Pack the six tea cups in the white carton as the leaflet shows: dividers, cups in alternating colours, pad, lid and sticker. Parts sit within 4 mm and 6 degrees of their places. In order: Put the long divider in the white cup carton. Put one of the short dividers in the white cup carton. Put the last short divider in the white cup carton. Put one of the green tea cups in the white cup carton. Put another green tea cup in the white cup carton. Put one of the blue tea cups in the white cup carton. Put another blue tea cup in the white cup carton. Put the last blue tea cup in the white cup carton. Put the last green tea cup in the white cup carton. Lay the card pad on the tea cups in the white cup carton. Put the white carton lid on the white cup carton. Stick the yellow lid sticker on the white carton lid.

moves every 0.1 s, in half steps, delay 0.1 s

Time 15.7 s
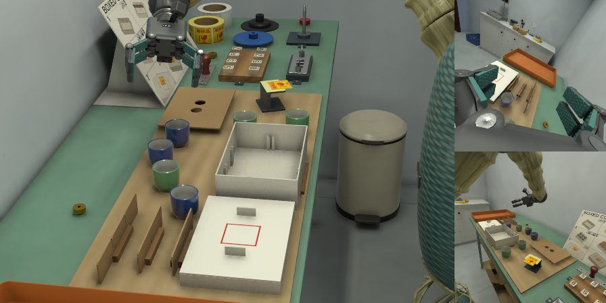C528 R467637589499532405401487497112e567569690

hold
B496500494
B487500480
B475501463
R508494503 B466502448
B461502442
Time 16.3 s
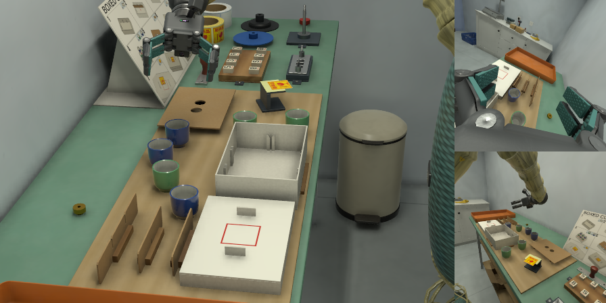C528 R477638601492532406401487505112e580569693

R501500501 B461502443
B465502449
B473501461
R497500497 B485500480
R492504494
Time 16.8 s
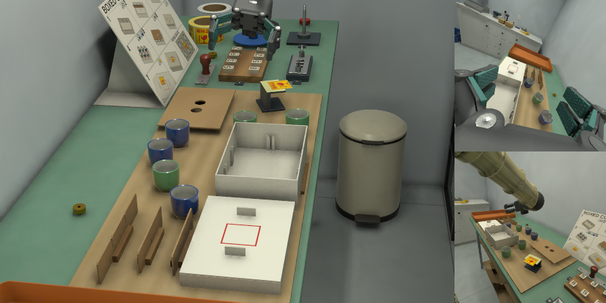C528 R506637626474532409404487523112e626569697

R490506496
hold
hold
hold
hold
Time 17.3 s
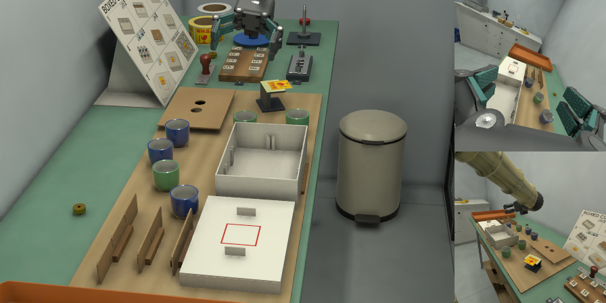C528 R506637625474532409404487523112e629569696

hold
R499500496500500500460
R482510476503500497460
R465522453507500496460
R453530431510500496460
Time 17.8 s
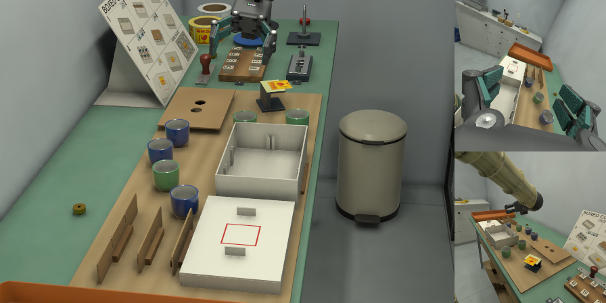C528 R503639622474534410403488523091e626569695

R446532421510500496460
R443534421510500493460
R443536421510500493472
R443536419511500495500
R443536419511500495500
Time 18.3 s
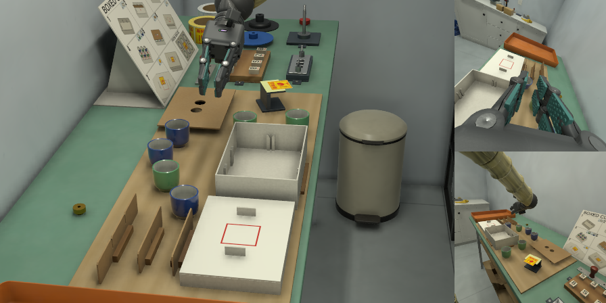C528 R488648601478544413403491521020e606567679

R442536420510500496500
R442536420510500496500
R442534420511502495500
R443534421511502495500
R443534421510500496500
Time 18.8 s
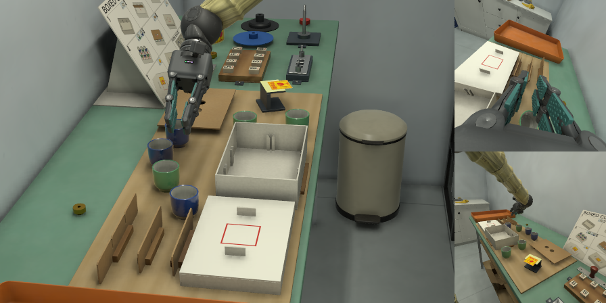C528 R472658580481554418402494519020e587569658

R442536420510500496500
R442536420511502495500
R443534419511502495500
R443536421511500495500
R445536426510500496500
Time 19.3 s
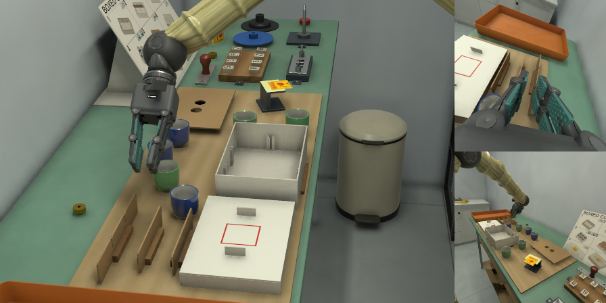C528 R457668558485563424402498518020e570576633

R451528436507502496500
R464520449506502497500e470536449
R481510474e485520479
R493504493e494508497
Re500500503
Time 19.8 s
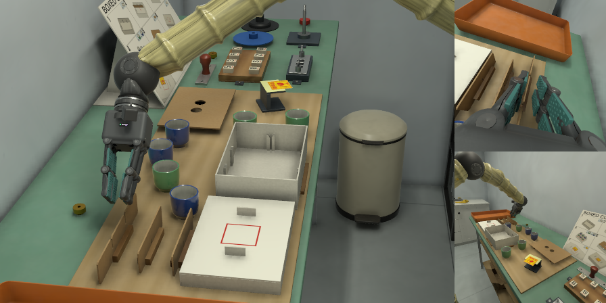C528 R447674544487568428402500518020e560586616

hold
hold
hold
R499516484501500499500e493514504
R496532470e483530505
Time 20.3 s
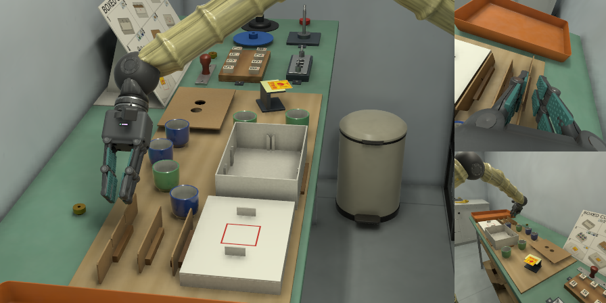C528 R447674544486568428402500519020e560586616

R495540469e482532498
R498538475e485526493
R500536483501500501500
R499534490
R499520496
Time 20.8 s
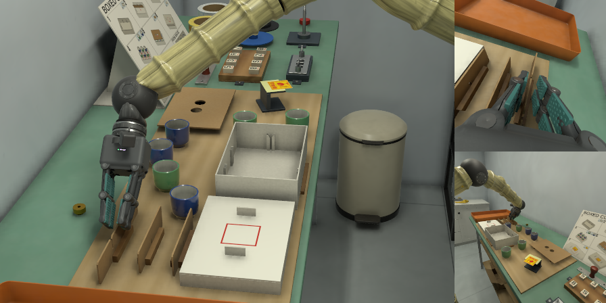C528 R446685538487568428402500518020e556593615

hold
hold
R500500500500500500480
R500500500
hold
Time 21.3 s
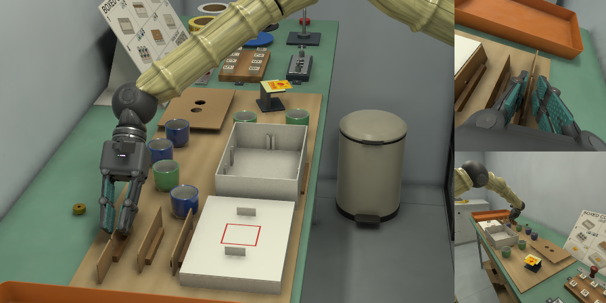C528 R446686537487568428402500518016e556595615

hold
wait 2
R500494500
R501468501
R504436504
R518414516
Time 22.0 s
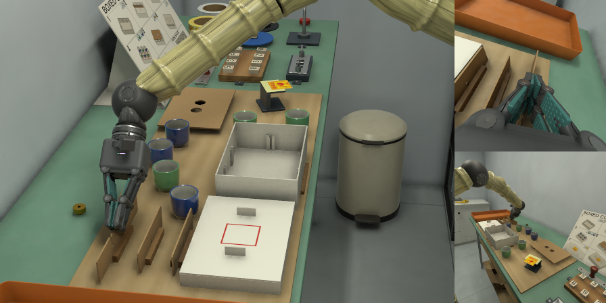C528 R446684537487568428402500518003e556593615

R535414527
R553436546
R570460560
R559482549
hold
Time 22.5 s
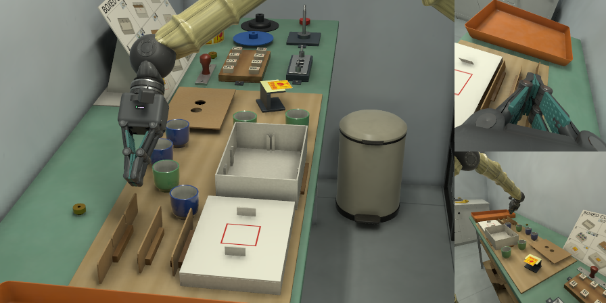C528 R457665547486568428402499519000e569576623

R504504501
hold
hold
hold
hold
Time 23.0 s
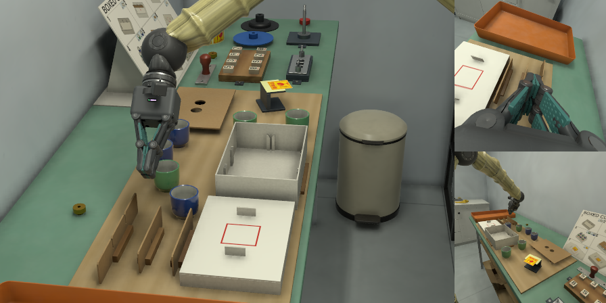C528 R460665550486568428402500518000e571573626

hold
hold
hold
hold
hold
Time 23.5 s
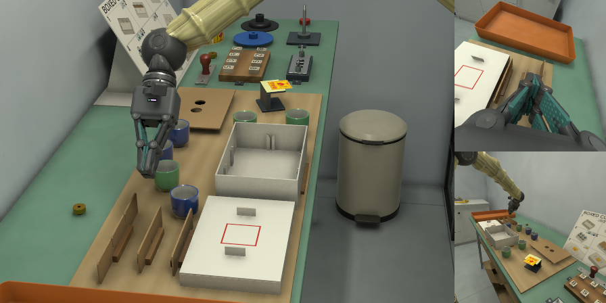C528 R460665550487568428402500518000e571574626

R486512494500500500520
R469526488
R456542481
R451546481
R458540482
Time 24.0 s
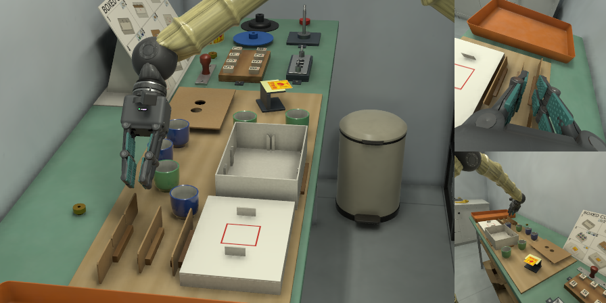C528 R454670547487568428402500518020e566580623

R468528487
R483514494
hold
hold
hold
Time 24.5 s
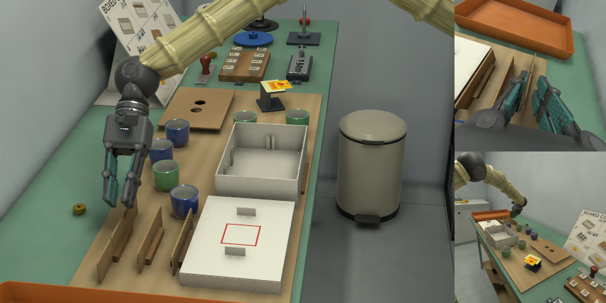C528 R447676545487568428402500518020e560588619

R497516483
R495532469
R493542465
R493538476
R499536484
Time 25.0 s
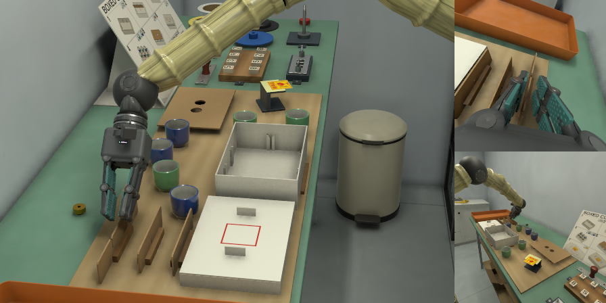C528 R446682539487569428402500518020e557592616

R500532492
R499518496
R500506500
hold
R500498500500500500480
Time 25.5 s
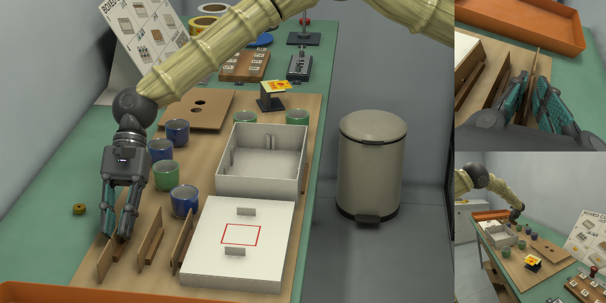C528 R446689537487568428402500518020e555596615

hold
hold
hold
R500498500
R500484500
R500470500
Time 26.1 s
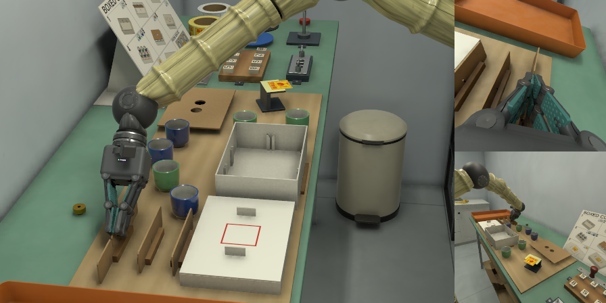C528 R446688537487568428402500518003e555596615

R503460500
R504456501
R513438510
R528426523
R550434543
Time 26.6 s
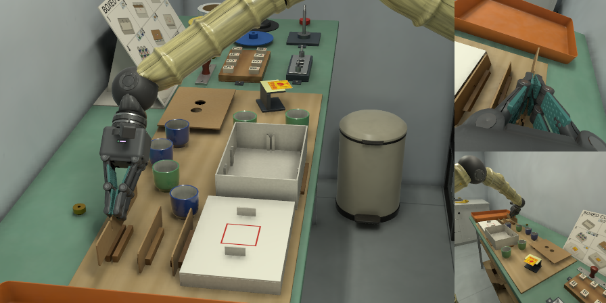C528 R447677538487568428402500518003e559589615

R570458560
R578482569
R582496571499498499500
R585502571
R585502571
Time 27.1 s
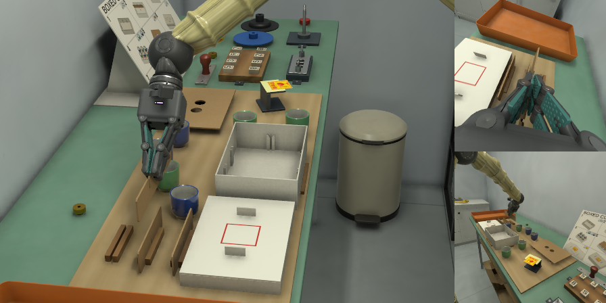C528 R465667554486568428402499519003e573572631

R582502571
R584504572
R584504572
R584504572
R584504572
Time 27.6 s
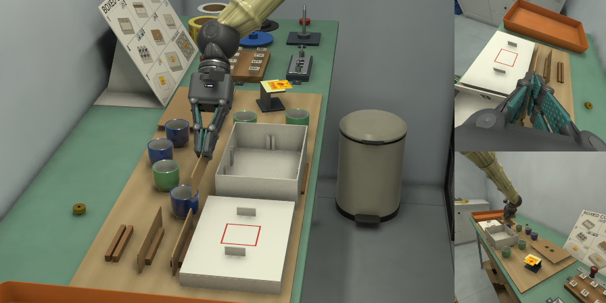C528 R488668573486568428402500519003e590562650

R582504571
R581502569
R573502563
R556504549
R536502532
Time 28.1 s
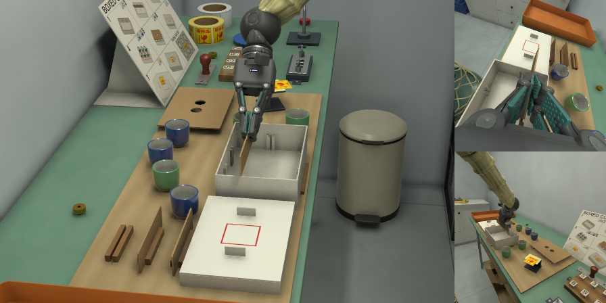C528 R508668590486568428402500519003e608557666

R520504517
R511502509
hold
hold
R500500500
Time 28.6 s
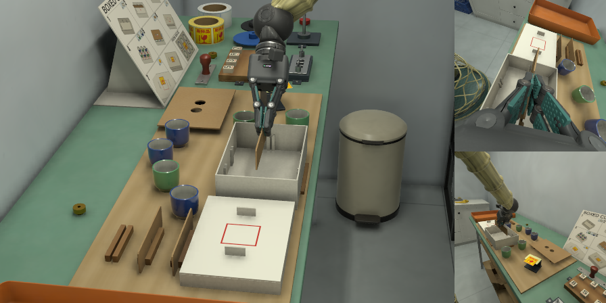C528 R515668597487568428402500518003e613556669

hold
R500502500
R500516500
R499534499
R500548500
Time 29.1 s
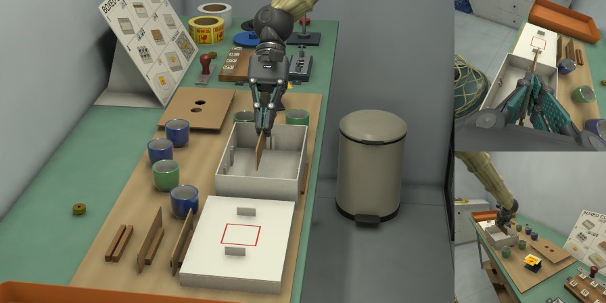C528 R515670597487568428402500518003e612556669

R501554499
R501552499
R501550499
R500542500
R500532500e484520512
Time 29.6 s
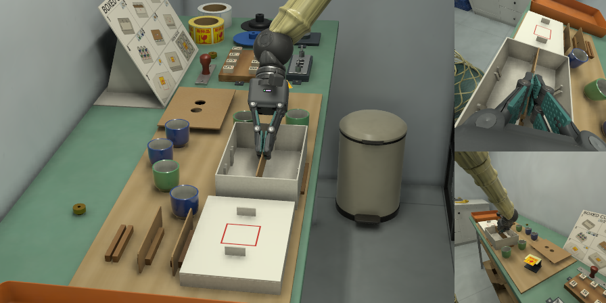C528 R515683597487568428402500518003e605564673

R500516500e493510507
Re499502501
hold
hold
R500502500501500499512
